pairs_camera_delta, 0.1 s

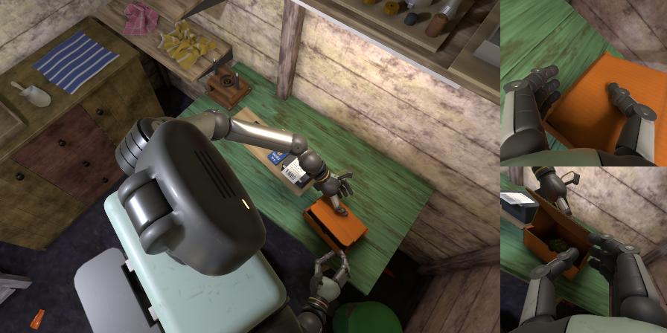R 281 294 1002, 49 -71 51, 78 10 -62, 15, tips 0 -17 145, 23 15 146, 0 16 147, -23 15 147. L 352 134 1150, 63 65 42, -22 67 -71, 76, tips 0 48 144, 23 -46 147, 0 -46 147, -23 -46 147. Base. Camera 1212, -1 -42 -91

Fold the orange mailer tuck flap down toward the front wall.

R: position x=-23 y=-17 z=-10 rotation rx=-10.5 ry=+4.3 rz=-7.4 grip=-1 thumb thumb_x=+0 thumb_y=+0 thumb_z=+0 index index_x=+0 index_y=+0 index_z=+0 middle middle_x=+0 middle_y=+1 middle_z=+0 ring ring_x=+0 ring_y=+1 ring_z=+1 | L: position x=-1 y=+1 z=+1 rotation rx=+0.3 ry=+0.0 rz=+0.2 grip=+1 thumb thumb_x=+0 thumb_y=+0 thumb_z=+1 index index_x=+0 index_y=+0 index_z=+0 middle middle_x=+0 middle_y=-1 middle_z=+0 ring ring_x=+0 ring_y=+0 ring_z=+0 | base forward=+0 left=+0 turn_left=+0.0
